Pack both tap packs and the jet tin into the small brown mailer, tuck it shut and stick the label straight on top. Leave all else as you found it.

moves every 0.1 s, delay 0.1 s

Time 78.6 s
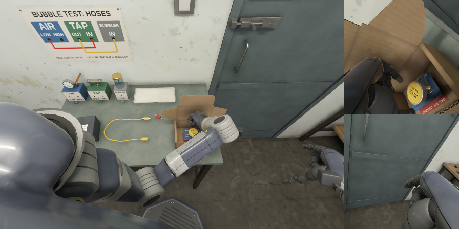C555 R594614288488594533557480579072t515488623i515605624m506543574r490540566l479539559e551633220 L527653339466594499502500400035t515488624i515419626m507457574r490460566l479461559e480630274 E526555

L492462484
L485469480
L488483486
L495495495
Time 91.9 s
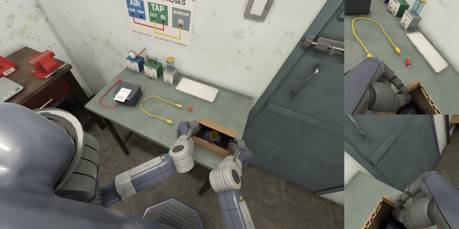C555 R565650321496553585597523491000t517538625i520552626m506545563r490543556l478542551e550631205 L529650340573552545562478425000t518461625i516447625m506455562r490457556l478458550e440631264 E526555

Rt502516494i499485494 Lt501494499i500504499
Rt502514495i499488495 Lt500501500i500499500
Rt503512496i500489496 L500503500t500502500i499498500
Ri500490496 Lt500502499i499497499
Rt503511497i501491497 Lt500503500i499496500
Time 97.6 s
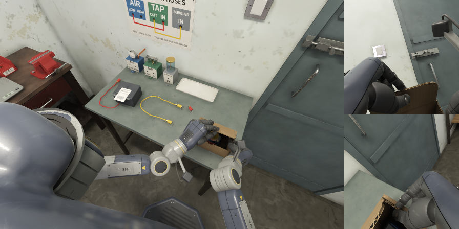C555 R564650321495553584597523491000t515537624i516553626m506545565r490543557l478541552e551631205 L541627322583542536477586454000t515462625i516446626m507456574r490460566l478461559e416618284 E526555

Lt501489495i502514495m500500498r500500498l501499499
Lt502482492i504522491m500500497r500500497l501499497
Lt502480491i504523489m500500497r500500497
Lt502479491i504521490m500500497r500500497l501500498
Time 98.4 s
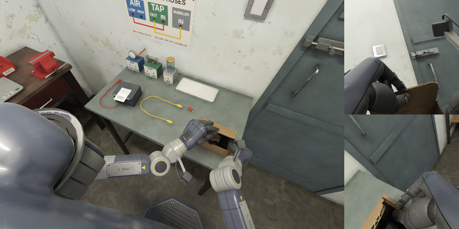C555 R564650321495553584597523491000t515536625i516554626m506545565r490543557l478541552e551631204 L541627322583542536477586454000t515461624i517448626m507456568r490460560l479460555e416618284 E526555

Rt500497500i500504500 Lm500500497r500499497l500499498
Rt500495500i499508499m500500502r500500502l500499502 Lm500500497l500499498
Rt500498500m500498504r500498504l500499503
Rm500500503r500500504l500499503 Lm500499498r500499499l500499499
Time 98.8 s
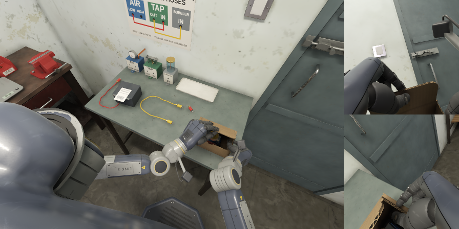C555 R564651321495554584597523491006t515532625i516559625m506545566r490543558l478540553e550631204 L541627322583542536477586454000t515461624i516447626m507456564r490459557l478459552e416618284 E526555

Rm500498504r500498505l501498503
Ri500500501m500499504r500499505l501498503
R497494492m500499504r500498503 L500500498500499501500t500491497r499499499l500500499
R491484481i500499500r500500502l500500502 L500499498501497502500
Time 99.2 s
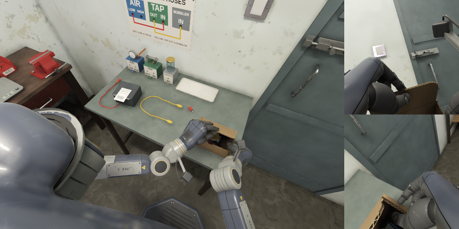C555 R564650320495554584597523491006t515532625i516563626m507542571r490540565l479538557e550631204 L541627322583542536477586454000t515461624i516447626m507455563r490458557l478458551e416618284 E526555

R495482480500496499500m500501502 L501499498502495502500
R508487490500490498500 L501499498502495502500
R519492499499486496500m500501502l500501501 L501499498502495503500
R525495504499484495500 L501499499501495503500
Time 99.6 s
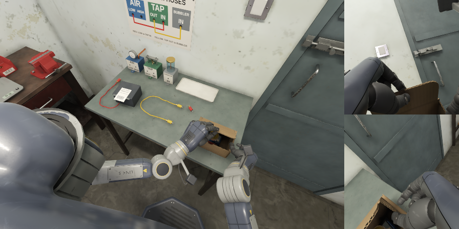C555 R565644315487554583598521501006t515532625i516562625m507543573r490541566l479538558e549629197 L541627322579544543477586454000t515461624i516447626m507455563r490458556l478458551e417620280 E526555

R526496506500483496500l500501501 L501500499501496502500
R525495507500482496500 L500500498502496502500
R522496509500482495500 L500500498502495503500
R519499511499482495500 L501500499502495503500r500499500
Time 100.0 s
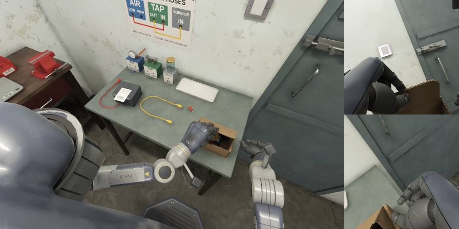C555 R575642318470557577595515527006t515532625i516562625m507544575r490541566l478539559e547629196 L541627322574546549477586454000t515461624i516447626m507455563r490458556l478458551e419622277 E526555

R515501514499482495500 L501500499502495503500
R510502518499482495500 L501500498501495503500
R507504521499482495500 L501500499501495502500t500489496i502513495
R504506523499482495500 L501500499502495502500t500491497i502511496
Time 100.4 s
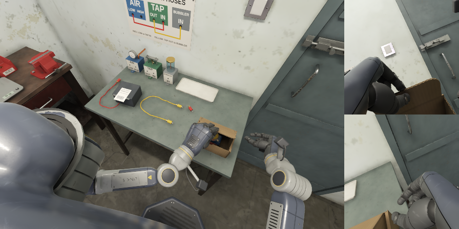C555 R581644325454560565585509551006t515532625i516562625m507544575r490541566l478539559e549632207 L541627322568548556477586454000t515461624i516447626m507455563r490457556l478458551e422623274 E526555

R502507524500483495500 L500500498502495503500t500490497i502512496
R501507524500483495500 L500500498501495503500t500488496i503514495
R500507524499482495500 L501500499501495502500t500486495i503517493
R498506523499482495500 L501500499502495502500t499491497i501511496
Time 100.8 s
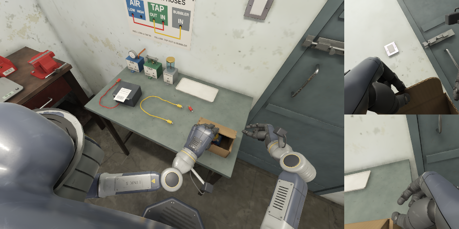C555 R581647335443564551569504573006t515532625i516562625m507544575r490541566l478539559e551633224 L541627322562549562477586454000t516461624i518448626m507455563r490457556l478458551e424625273 E526555

R495506522499483495500 L501500498502496503500t499489496i500513495
R492507520499483495500 L501500498502496503500t499487495i500515494
R488507518500482495500 L500500499501496502500t501485494i503517492
R485507517500482495500 Lt501487495i503515494
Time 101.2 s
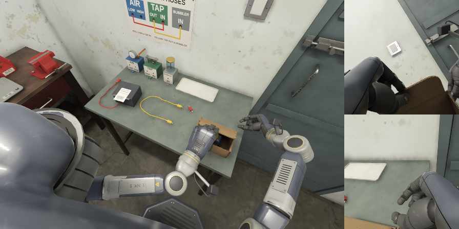C555 R578650344436569533547501589006t515532625i516562625m507544575r490541566l478539559e556631239 L541627321555549567477586455000t515460624i516447626m507455563r490457556l478458551e427627272 E526555

R482506516499483495500 Lt500489496i502513495
R479506514499483495500 Lt499492497i501511496
R479507513499483495500
R479506513499483496500 Lt500490497i502514495
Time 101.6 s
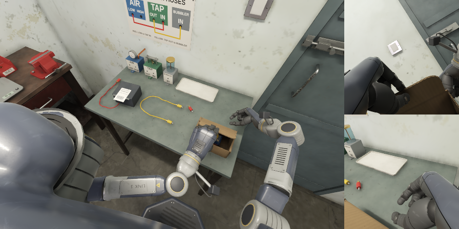C555 R570654351435574514521500598006t515532625i516562625m507544575r490541566l478539559e560627250 L541627321555550567477586455000t515460624i516447626m507455563r490457556l478458551e428627271 E526555

R479505511500486496500 Lt501487496i503516494
R480505506500490497500 Lt501485495i503518493
R481505501500494498500 Lt501483493i504519491
R483504498500497499500 Lt500481492i502522490
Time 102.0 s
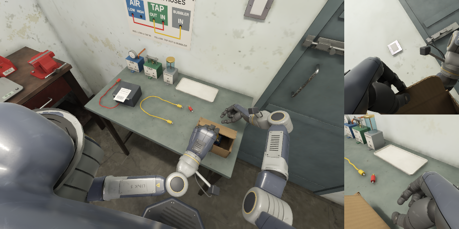C555 R561657354437577501501500600006t515532625i516562625m507544575r490541566l478539559e563623258 L541627321554550568477586455000t516460624i519448626m507455563r490457556l478458551e428627271 E526555

R488503496 Lt500480491i502522489
R494501497
Rt500499500 Lt501487495i503516493
Lt500492497i501510496
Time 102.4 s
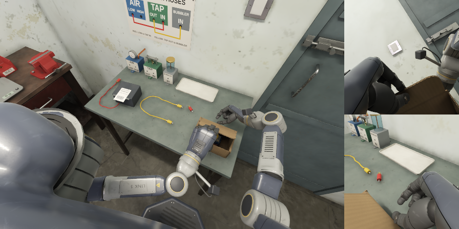C555 R557658354437578500500500600005t515533624i516562625m507544575r490541566l478539559e561624257 L541627321555550567477586455000t515460624i517448626m507455563r490457556l478458551e428627271 E526555

Lt499491497i499512495
R500499499 L501501500504500498500t496487495i496515493
Rt501498500 L500503502510500495500t499490497i501513495
R499499498 L500506503514500493500t501488496i503515494
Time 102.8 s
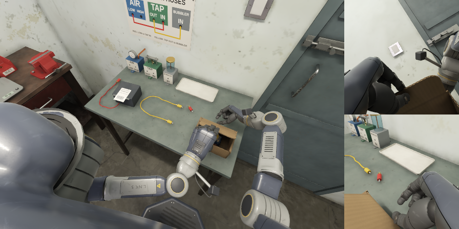C555 R557658354437578500500500600005t515533624i516562625m507544575r490541566l478539559e561624257 L541627322556545570479589459000t515460624i516447626m507455563r490457556l478458551e428627272 E526555

L500508503515500493500t501486495i503518493
R498500498t501495501 L501510503515500493500t501485494i502521490
L502511503515500492500t500484494i501524489
Rt503492502 L502512502514500493500t500484493
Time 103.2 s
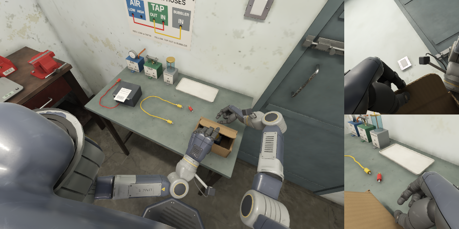C555 R557658354437578500500500600002t513536623i516562625m507544575r490541566l478539559e561624257 L542629323560522577490597480000t516458623i518446626m507455563r490457556l478458551e431628273 E526555

Rt504490502 L500513502513500494500
Rt504489503 L499515501509500496500
Rt504489503 L499515500504500499500
Rt504490502 L499515499500500501500
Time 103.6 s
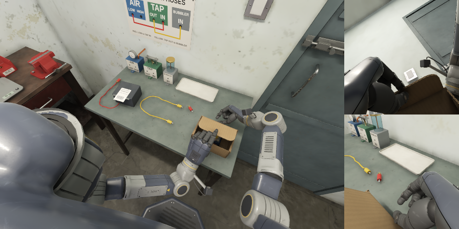C555 R557658354437578500500500600004t514534623i516562625m507544575r490541566l478539559e561624257 L541633322561505579498600495000t515457623i516446626m507455563r490457556l478458551e437630272 E526555

Rt504490502 L499515499497500502500
Rt503490502 L499515500495499503500
L499514500492499504500
L500511501492500504500t503480492
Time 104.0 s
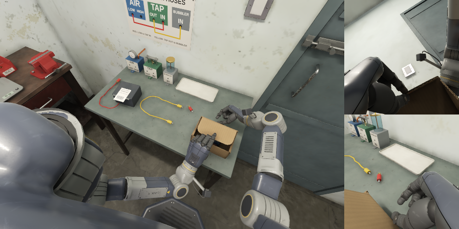C555 R557658354437578500500500600006t516532624i516562625m507544575r490541566l478539559e561624256 L541639321561509579496600491000t514461624i516447626m507455563r490457556l478458551e438630272 E526555

L500507501
hold
hold
Rt502490502
L500505502t502488497i502512496
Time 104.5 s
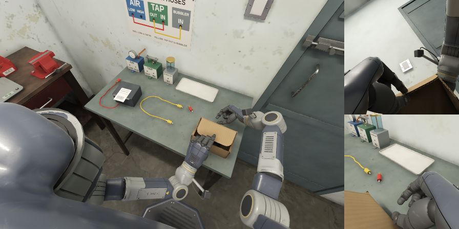C555 R557658354437578500500499600006t515532624i516562625m507544575r490541566l478539559e561624257 L541641321561514578494599487000t514462624i516447626m507455563r490457556l478458551e437630272 E526555

L500506502t500499500i500501500
L500507501498499502500t500501500i500499500
L499506500498499502500t500502499i500498499
L499505499498500501500t500498499i500502499
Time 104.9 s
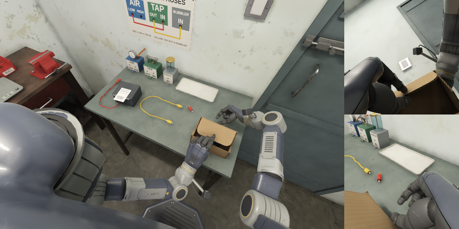C555 R557658354437578500500500600008t516530625i516562625m507544575r490541566l478539559e561624256 L541643321560515578493599486001t514466625i516445627m507455563r490457556l478458551e437630272 E526555

R498500497 L499504499498500501500t501498499i500498500
Rt501494500 L499504498t501503499i499490499m500501502r500501501l500501501
Rt501495500 L499505498499499501500t501506499i499488497m500501506r500500503
Rt500496500 L499505499497498502500t501504499i499489497m500501506r500502505l501502505
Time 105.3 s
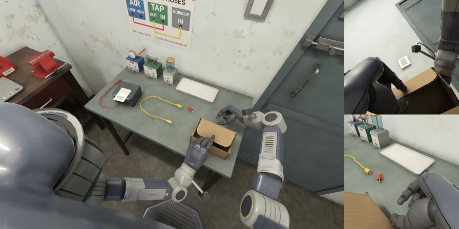C555 R557658353437578500500500600010t516528625i516562625m507544575r490541566l478539559e561624256 L540645321560518578492598484006t514468624i516440627m507456564r490457557l478459551e437630272 E526555

Rt500498500 L501506500494497504500t500502500i499491497l501501504
R499500498500501500500 L501506501491496506500m500500502r500501502l501502504
Rt500499500 L502506503488494508500i499499499m500500505r500502504l501500504
R499500499500500500500t499499501 L503506505487493510500t501497499i501499501r500501505l501500504
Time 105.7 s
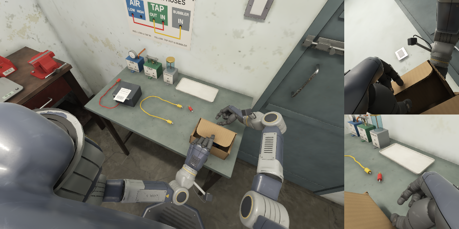C555 R557658353437578501501500600010t516528624i516562625m507544575r490541566l478539559e561624256 L541648321554530579486595473015t515472624i515427623m507456569r490459561l478461556e436630272 E526555

Rt499499501 L505505507487493510500t501492498i501505501m500500502r500500502l500499502
Rt499500501 L505503508489495509500t501491498i502508501m500500497r500499498l500499498
L505501508491497507500t501493499i501509500r500500497
Rt500501500 L504498507494499504500t501495499i501507499m500500497r500500497
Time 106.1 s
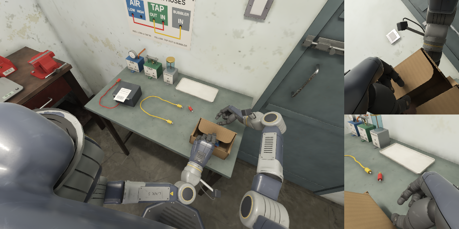C555 R556658353437578500500500600009t515529625i516562625m507544575r490541566l478539559e561624256 L542650324542549576477587457007t516465623i515430624m507456572r490459564l478460558e438630271 E526555

L503497505496500502500t500494499i500506499m500500497r500500497l500499498
L502497503t500493498i500506499m500500497l500499498
Rt500500499 Lt500493498i500506499r500499498l500499498
Lt501493498i501506499m500499498r500499498l501500498
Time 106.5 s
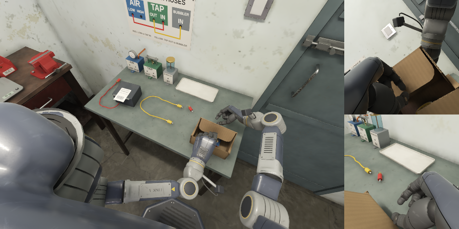C555 R556658353437578500500500600007t515531625i516562625m507544575r490541566l478539559e561624256 L544650326539556573474583451000t516457621i516440623m507456567r490459560l478459555e439631270 E526555

L500500500t501493498i501506498
Lt500496499i500503499m500500497r500499498l500499498
Rt501499500 Lt499505503i499495502m500500497r500499497l500499498
Li499494502m500500499r500499499l500500499
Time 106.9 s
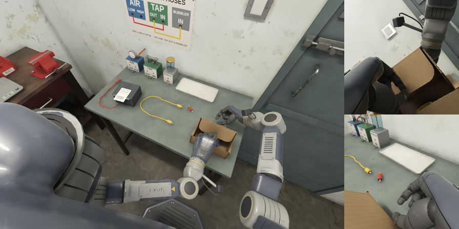C555 R556658353437578500501500600006t515532624i516562625m507544575r490541566l478539559e560624256 L544650326540556573474583451000t516454621i516443622m507456564r490458558l478458552e439631269 E526555

Lt499508503i499496503m499501511r500502509l501503508
Rt501498501
Li500501501
Li500504500m500499502
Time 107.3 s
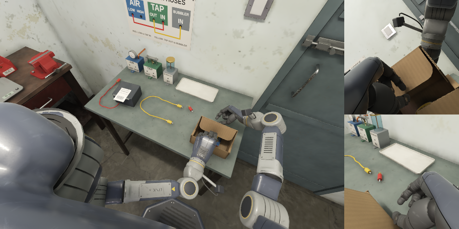C555 R556658353437578500501500600006t515532624i516562625m507544575r490541566l478539559e560624256 L544650326540556573474583451000t515462624i516439625m506457574r490460565l479461559e439631269 E526555

R499498498 Lt500497499i500503499
R498487494500501500500t501497501 Lt501489497i501509497m500500498r500500498l500500498
R496474489500503500500 Lt502482494i503515494m500500497r500500497
R494468486 Lt502485494m500500497r500500497l501500497
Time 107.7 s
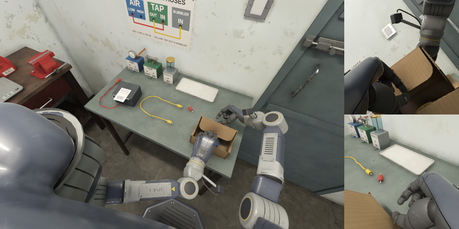C555 R556654352437578501502500600007t515531625i516562625m507544575r490541566l478539559e560625255 L543650326540556573474583451000t515457623i517446624m506457573r490460565l479461559e438631269 E526555

R492468484t500499500 Lt501494497i501505498m500500497r500500497l501499497
R491471484t500501500 L500500499t499507501i498495502m500500503r500500503l500500502
R491475484t499501500 L500501499t500505501m500500503r500500503
R492485485t499501500 L498501497t500502500i499497501m500500501r500499501l500500501
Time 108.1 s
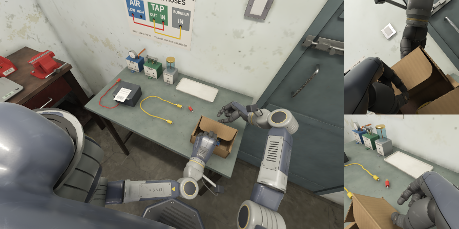C555 R553641345437578503504500600006t516532625i516562625m507544575r490541566l478539559e558627251 L544650326540556573474583451000t515459623i517445624m506457572r490460564l479461558e439631270 E526555

R492498486 L497502495t501494498i501503498m500500497r500499498l500499498
R491506486t500497500 L496503494t501488496i502509496r500500497l501500497
R492510486 L495503493501501500500t501485494i502511495m500500497r500500497l501500497
R493512487t500494501 L495503494t500493498i500503499m500500497r500500497l501499498
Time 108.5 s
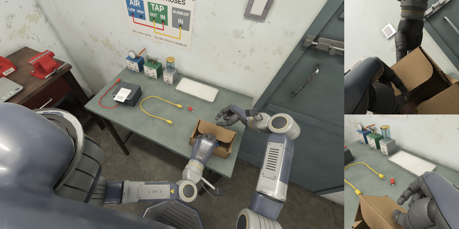C555 R549640339437578502503500600002t515536623i516562625m507544575r490541566l478539559e557629246 L542651324540555573474583451000t516457622i517447623m506457571r490460563l479461557e438630270 E526555

R493512489t499493501 L496504494501501500500t500502501i499495502m500500497r500500497l500500498
R494513490t499492502 L497503494t500503501m500500497r500500497l500500498
R495515492 L496502493r500499498l500499498
R496512494t499491502 L489501480t501498499i500499500r499499500l500499500
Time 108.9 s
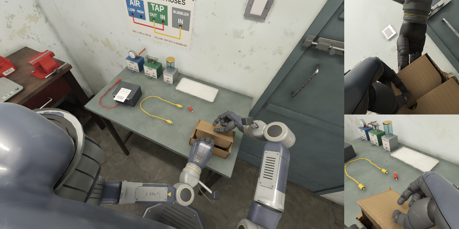C555 R547645335437578502503500600003t515535623i516562625m507544575r490541566l478539559e555631240 L541652321541555573473584452000t515459623i517445624m506456567r490460559l479460554e436630271 E526555

R497508496t499491502 L481500466t501490497i501505498
R498507497 L485499473t502485494i502512495m500499499r500499499l500500499
R499510497 L494500489t501486494i502513494m500499498r500499498l500499498
R499513497 Lt501494498i501506498m500500497r500499497
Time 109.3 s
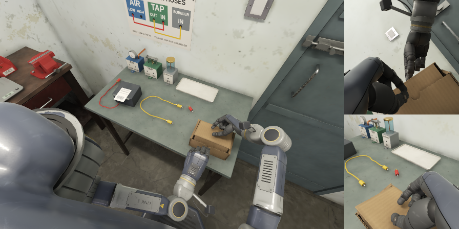C555 R547649334437578502503500600009t516529625i516562625m507544575r490541566l478539559e555632237 L535652311541554573473584453000t515455622i517445624m506456566r490458559l478459553e432628273 E526555

R500513498t499497501 Lt500504501i499497501m500500497l500499498
R500513499t498498500 Lt500505501i499496502m500500499r500499499l500500499
R500512499t498499500 Lm500500502r500500501l501501501
R500507499t497500500 Lt501496498i501503498m500500503r500501503l501501503
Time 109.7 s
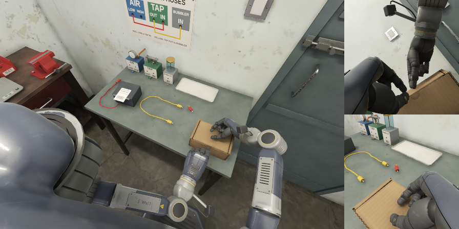C555 R546654334437578502503500600010t516528625i516562625m507544575r490541566l478539559e554632235 L535653311541555573473584452000t515459623i516442625m506455563r490457556l478458551e431628273 E526555

R500503499t498502500 Lt501488495i502511495m500500502r500501502l501501502
Lt501486495i502512495m500500499r500499500l500499500
Rt497503499 Lt501490497i501508497m500500497r500499498l500499498
Rt497504499i499501500 Lt501500500i500500501r500499497
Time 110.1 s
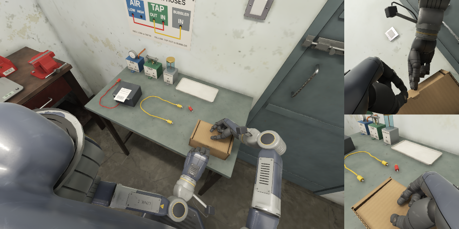C555 R546655334437578502503500600010t516528625i516562625m507544575r490541566l478539559e554632236 L535653312541555573473584452000t515455621i517445623m507456565r490458559l479459553e432628273 E526555

Rt497505499 Lt500505501i499495501m500499498l500500498
R502497497500499500500t499506499i500499500m500500499 L491498504500499500500t500506501i500496501m500499500r500500499l500500499
R507483493500495500500t500510498i501494499m500500497r500500498l500500498 L474495513500496499500t499506501i499496501m500499503r500501503l501501502e481491506
R518474493500494500500t501507498r500500497l501500497 L460494519501494499500t500509502i499494502m500501508r500501504l500501504
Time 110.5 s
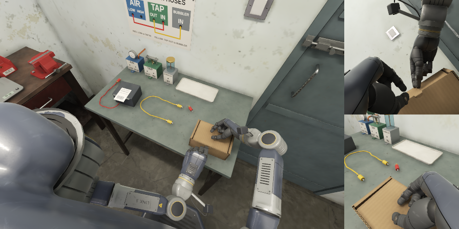C555 R547654333437577501501500600005t514533624i516561625m507544574r490541566l478539559e554632235 L532652313540555574474584452000t515460622i516441625m507455563r490458556l478458551e430628273 E526555

R533479495t501506498i501494498m500500497 L456493520501494500500t500508501i499494501m500501506r500502508l501502508
R543487496t500499501i499501501m500500502r500500502l500500502 L456493520501493500500t500508501i499494500m500501504
R546490496t500499502i500500502 L456494521502493500500m500500502l500501504
R537492496t500500502 L457496522502493500500t500503500i500497500m500500502r500500502
